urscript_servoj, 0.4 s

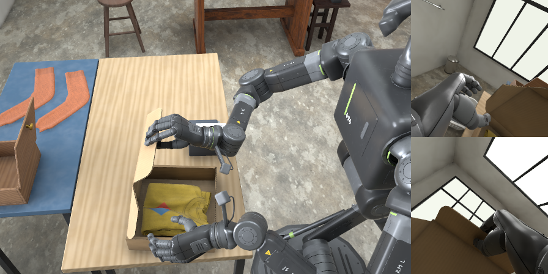R joints 55 19 -71 97 -49 -63 85, 609 -4 341, 95 4 -30, 30 8 95, 0, tips 15 39 123, 19 52 126, 4 51 125, -12 50 121, -29 51 110. L joints 30 42 -32 111 13 -53 113, 579 198 247, 60 -65 -46, -73 -68 0, 56, tips 15 -11 124, 21 -83 125, 4 -82 125, -13 -83 122, -28 -85 109. Torso joints 360. Base. Camera 509 689 1088, -4 -69 -73, -100 7 0
servoj([0.9620, 0.3322, -1.2345, 1.6982, -0.8626, -1.1075, 1.4875]) # right
rq_move(255) # right
set_thumb([0.015, 0.039, 0.123]) # right
set_index([0.019, 0.052, 0.126]) # right
set_middle([0.004, 0.051, 0.125]) # right
set_ring([-0.012, 0.050, 0.121]) # right
set_little([-0.029, 0.051, 0.110]) # right
servoj([0.5245, 0.7272, -0.5568, 1.9451, 0.2320, -0.9300, 1.9760]) # left
rq_move(105) # left
set_thumb([0.015, -0.011, 0.124]) # left
set_index([0.021, -0.083, 0.125]) # left
set_middle([0.004, -0.082, 0.125]) # left
set_ring([-0.013, -0.083, 0.122]) # left
set_little([-0.028, -0.085, 0.109]) # left
set_torso([0.360])
set_base([0.000, 0.000, 0.0000])

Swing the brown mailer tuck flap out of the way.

servoj([0.9556, 0.3088, -1.3027, 1.5220, -1.1542, -1.0927, 1.7351]) # right
rq_move(254) # right
set_thumb([0.018, 0.060, 0.114]) # right
set_index([0.019, 0.037, 0.119]) # right
set_middle([0.004, 0.047, 0.123]) # right
set_ring([-0.012, 0.048, 0.120]) # right
set_little([-0.028, 0.048, 0.109]) # right
servoj([0.5253, 0.7267, -0.5570, 1.9431, 0.2328, -0.9289, 1.9755]) # left
rq_move(104) # left
set_base([0.000, 0.000, -0.0002])
